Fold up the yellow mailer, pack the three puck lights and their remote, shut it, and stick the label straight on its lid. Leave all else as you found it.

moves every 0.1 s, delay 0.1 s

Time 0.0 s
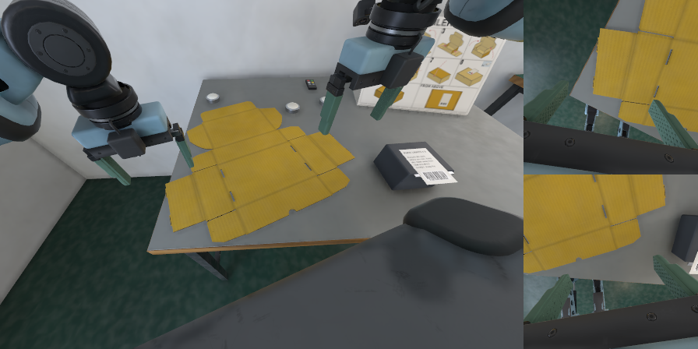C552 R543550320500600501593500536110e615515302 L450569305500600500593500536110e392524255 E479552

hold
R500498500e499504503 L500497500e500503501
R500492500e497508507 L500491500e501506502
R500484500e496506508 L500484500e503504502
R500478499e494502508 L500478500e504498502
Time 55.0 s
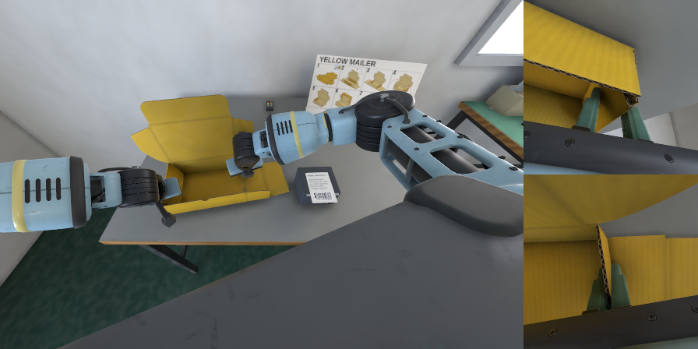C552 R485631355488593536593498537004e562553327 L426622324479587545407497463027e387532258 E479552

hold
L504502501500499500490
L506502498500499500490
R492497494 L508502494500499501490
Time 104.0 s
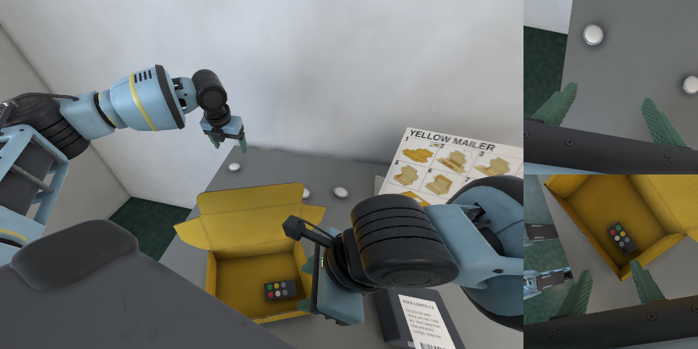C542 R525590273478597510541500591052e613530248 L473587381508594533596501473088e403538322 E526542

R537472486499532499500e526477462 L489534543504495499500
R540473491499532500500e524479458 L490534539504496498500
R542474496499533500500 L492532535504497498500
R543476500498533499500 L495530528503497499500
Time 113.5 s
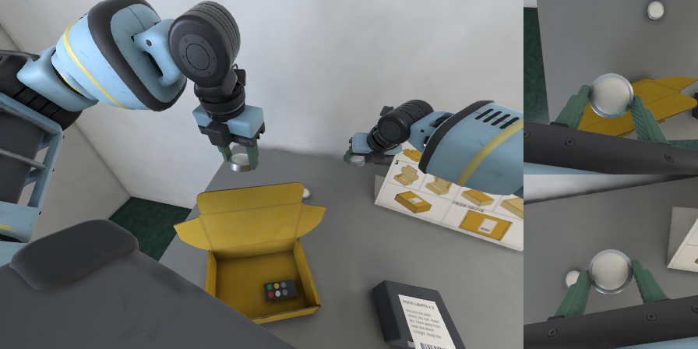C542 R578582363507584553599499488056e598536262 L489559326509598519590500456056e409522321 E526542

R478449470496496500500
R475451466496496500500
R472456463496497500500
R470460460496497500500e503471485
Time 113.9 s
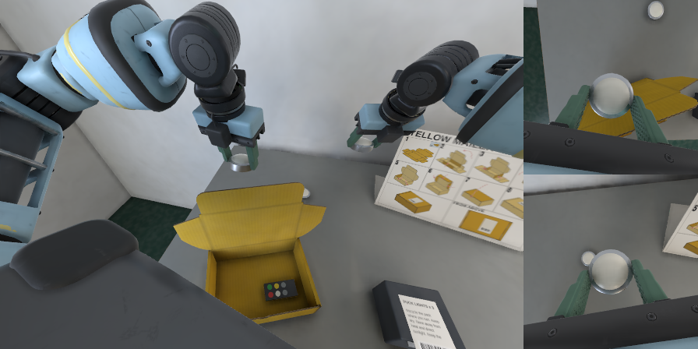C542 R568560350504587549600499494056e601522256 L489559326509598519590500456056e409522321 E526542

R468464458496496500500
R465469456496496500500
R462474454496497500500
R460481453496497500500e495479491
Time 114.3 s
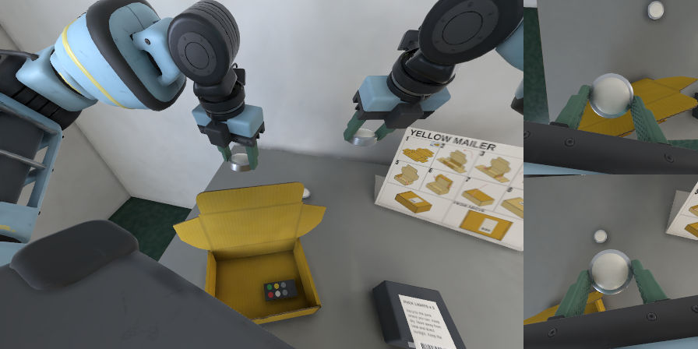C542 R554545331502589545600498499056e602510250 L489559326509598519590500456056e409522321 E526542

R458489452496497501500e493480493
R456496452495496501500e491485497
R455509455495496500500e488491503
R456521459496497500500e485495508
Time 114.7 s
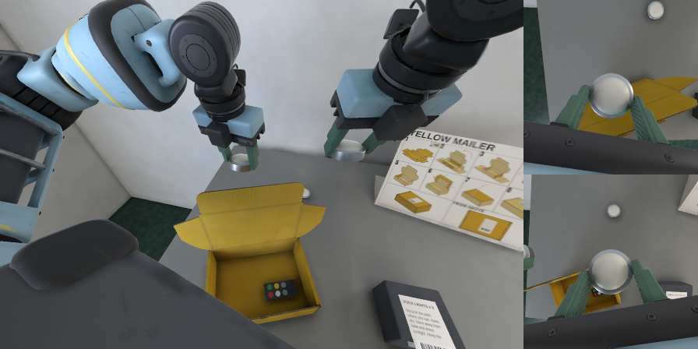C542 R533542309500592539600498505056e598502248 L489559326509598519590500456056e409522321 E526542

R460534467496497500500e486501512 L500499500
R466544475496496501500e485509517
R475552485496497501500e489517519
R482553492497497501500e491521519
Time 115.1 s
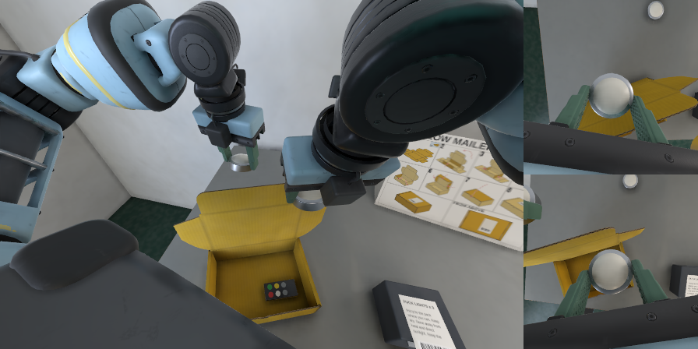C542 R520557298498594535600498509056e594503252 L489559326509598519590500457056e409522321 E526542

R488553496497497500500e492523518
R491551498497497500500e494524516
R494548500498498500500e494526515
R496545502499499500500e496525513
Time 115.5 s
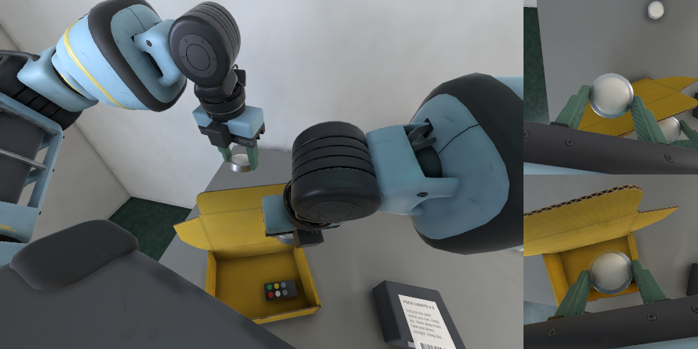C542 R515582297497595530599499513056e589515261 L489559326509598519590500456056e409522321 E526542

R497543502499499500500e495521511
R498540502 Le498498499
R499537502
R499531503
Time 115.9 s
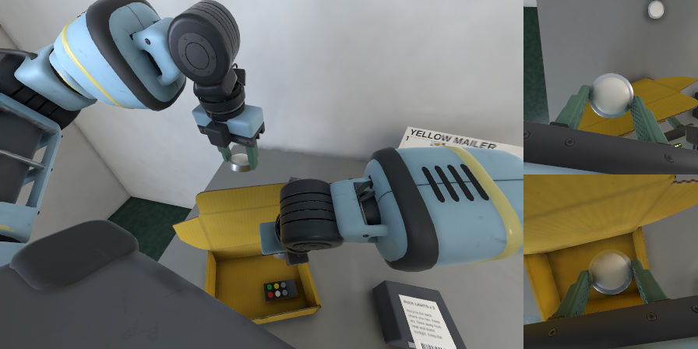C542 R514598297497596529599499514056e587522265 L489559326509598519590500456056e409522321 E526542

R500521501
hold
R500500500
hold
